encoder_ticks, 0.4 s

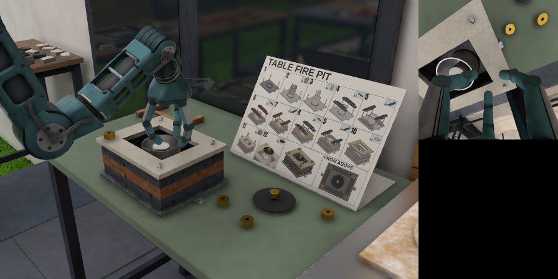R joints 27 12 111 24 -90 148, 455 -142 165, 0 0 -100, -98 -21 0, 47, tips 0 -32 152, 28 16 153, -27 16 152. Torso joints 826. Base. Camera -330 -630 603, 81 40 -44, 44 -90 -2
2358,2185,3307,2324,1024,3730,47,0,-32,152,28,16,153,-27,16,152,826,0,0,2048

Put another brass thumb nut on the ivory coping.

2480,2281,3094,2371,1096,3605,47,0,-32,152,28,16,152,-27,16,152,826,0,0,2048
